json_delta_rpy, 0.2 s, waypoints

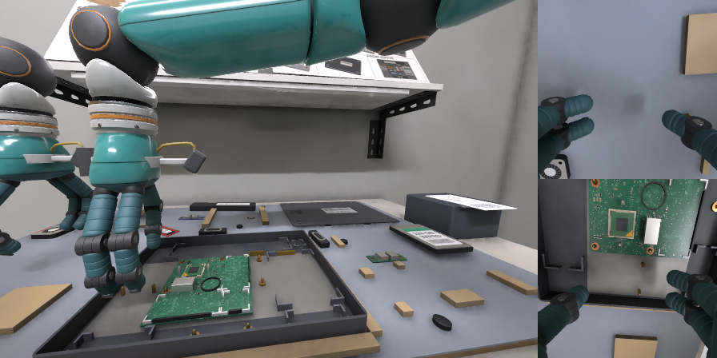R 398 160 852, 0 0 -100, -96 -26 0, 72, tips 0 -45 146, 12 44 147, -12 44 147. L 449 339 854, 0 -1 -100, -100 -1 0, 60, tips 0 40 138, 12 -38 139, -12 -38 139. Base. Head 0 8. Camera 189 0 977, 99 0 -14, 0 -100 0

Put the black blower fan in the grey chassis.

{"right": {"position": {"x": 0.0, "y": -0.5, "z": 0.1}, "thumb": {"thumb_x": 0.0, "thumb_y": 0.2, "thumb_z": 0.0}, "index": {"index_x": 0.0, "index_y": -0.1, "index_z": 0.1}, "middle": {"middle_x": 0.0, "middle_y": -0.1, "middle_z": 0.1}}, "left": {"position": {"x": -0.1, "y": -0.6, "z": 0.2}, "thumb": {"thumb_x": 0.0, "thumb_y": 0.4, "thumb_z": 0.8}, "index": {"index_x": 0.0, "index_y": -0.1, "index_z": 0.2}, "middle": {"middle_x": 0.0, "middle_y": -0.3, "middle_z": 0.1}}, "base": {"forward": -0.4, "left": -0.4, "turn_left": 5.0}}
